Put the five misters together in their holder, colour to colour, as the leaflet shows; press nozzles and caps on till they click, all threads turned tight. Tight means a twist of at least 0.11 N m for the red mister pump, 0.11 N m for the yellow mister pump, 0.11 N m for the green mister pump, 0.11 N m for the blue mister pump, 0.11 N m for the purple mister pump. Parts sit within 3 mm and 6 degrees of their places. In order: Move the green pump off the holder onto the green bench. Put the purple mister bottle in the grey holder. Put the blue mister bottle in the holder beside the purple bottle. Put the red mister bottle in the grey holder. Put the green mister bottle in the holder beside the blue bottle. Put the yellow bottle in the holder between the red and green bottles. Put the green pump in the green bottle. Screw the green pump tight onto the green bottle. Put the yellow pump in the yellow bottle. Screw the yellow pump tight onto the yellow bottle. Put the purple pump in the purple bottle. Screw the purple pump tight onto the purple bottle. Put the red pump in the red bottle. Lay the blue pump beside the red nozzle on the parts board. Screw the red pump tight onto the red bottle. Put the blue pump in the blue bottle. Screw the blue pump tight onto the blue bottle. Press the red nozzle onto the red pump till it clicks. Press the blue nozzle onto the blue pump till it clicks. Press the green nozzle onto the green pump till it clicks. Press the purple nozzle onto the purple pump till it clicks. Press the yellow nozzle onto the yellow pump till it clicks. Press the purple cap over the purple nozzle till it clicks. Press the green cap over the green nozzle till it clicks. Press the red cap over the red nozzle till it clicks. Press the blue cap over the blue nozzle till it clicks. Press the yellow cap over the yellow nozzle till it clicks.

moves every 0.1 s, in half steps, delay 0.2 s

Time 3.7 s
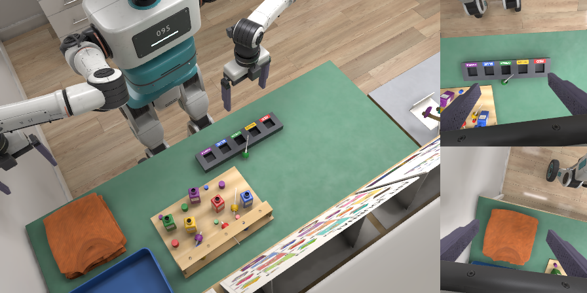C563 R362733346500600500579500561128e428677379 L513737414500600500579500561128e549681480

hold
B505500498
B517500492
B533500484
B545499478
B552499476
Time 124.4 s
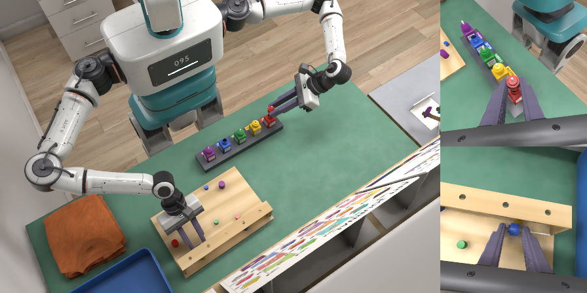C563 R477791309532584455419500441031e383711339 L537771422432573497496500600023e580715499

hold
R500500500500500500469
hold
hold
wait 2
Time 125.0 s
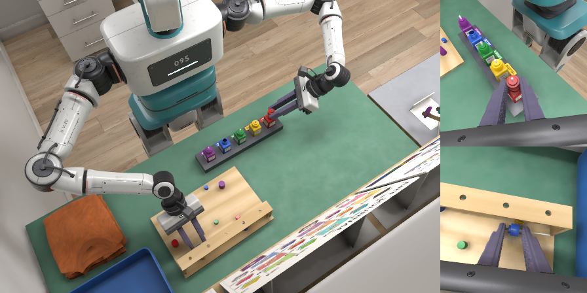C563 R477790310532584455419500441031e383711339 L537772422432573497496500600023e580715499

hold
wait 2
R497494503 L498504500
R494484509 L498508500502500500500
R488468516 L498508500
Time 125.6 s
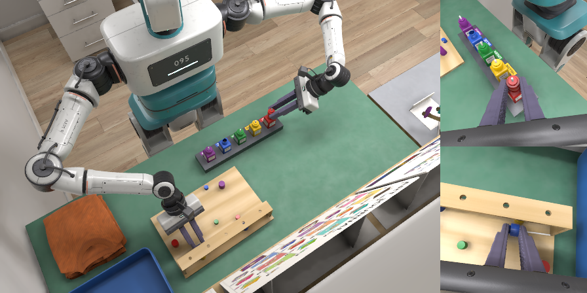C563 R477790310532584455419500441019e383711339 L537772422432573497496500600023e580715499

R487460528 L500508500
R512466552502496500500e509478498 L500510500
R542476574502492500500 L500512500
R568492588500490502500 L500510500
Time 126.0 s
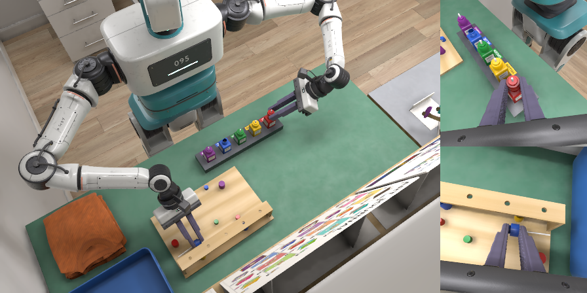C563 R475783315533583456419500441019e381707340 L537774422432573498496500600023e580715498

R581502593500488500500e594506485
R582502597500486500500e602500493
R580498597500486498500 Le501496502
R573502585500488498500
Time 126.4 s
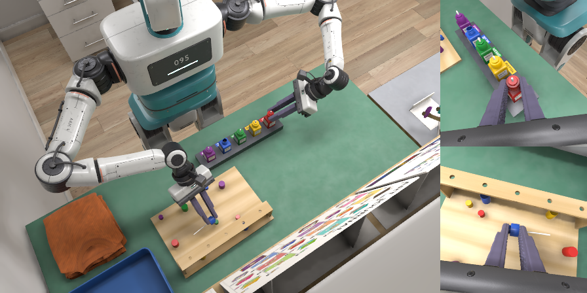C563 R490782334536584459425500434019e401707337 L537776422432573498496499600023e580715498

R563508564500492498500
R540514532500494498500
R519514507
R506510499
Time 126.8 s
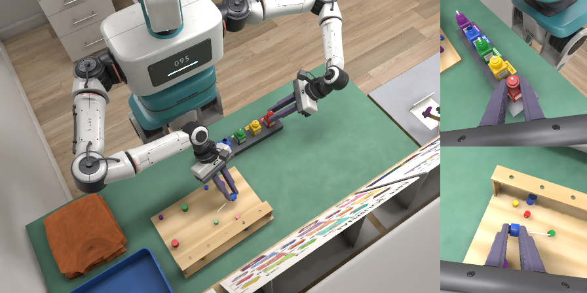C563 R505783351539583461430500429019e417710338 L537776422432573498496500600023e580714498

hold
hold
hold
R499500498
